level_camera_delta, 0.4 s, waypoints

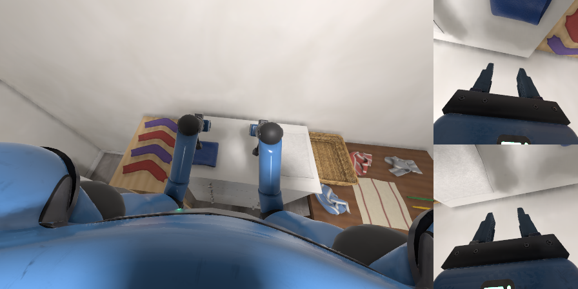R 197 565 416, 9 77 63, -99 0 14, 50. L -67 567 449, 13 77 62, -99 4 15, 52. Base. Head 9 59. Camera 1173, 0 86 51, 100 0 0

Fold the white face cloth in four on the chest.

R496498501500500500500 L509497501501497504500 B500500500
